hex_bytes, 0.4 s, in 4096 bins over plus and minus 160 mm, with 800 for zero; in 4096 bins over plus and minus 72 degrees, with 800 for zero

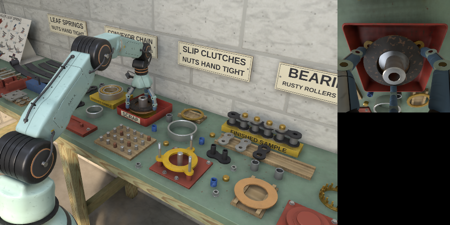R -117 656 1251, 1 100 0, 93 -1 36, 126, tips 0 -73 147, 61 35 147, -61 35 147. Base. Camera 707, 0 49 87, 100 0 0

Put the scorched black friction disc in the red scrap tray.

8028008508008008003578007B07FC87883D7F678B8377F4800800800
